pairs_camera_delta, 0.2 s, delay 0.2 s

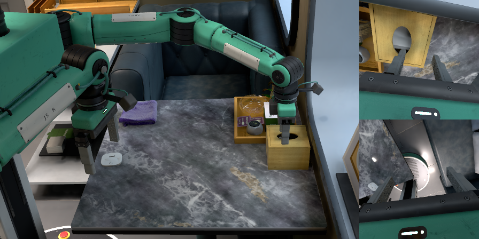R -167 70 1032, 8 84 53, -31 53 -79, 110. L 311 43 1422, 8 84 53, -10 54 -84, 56. Camera 1683, -8 -84 -53

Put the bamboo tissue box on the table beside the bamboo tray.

R: position x=+0 y=+0 z=+0 rotation rx=-0.1 ry=+0.1 rz=+0.1 | L: position x=-87 y=-30 z=-9 rotation rx=-0.1 ry=-0.1 rz=+0.3 grip=+40
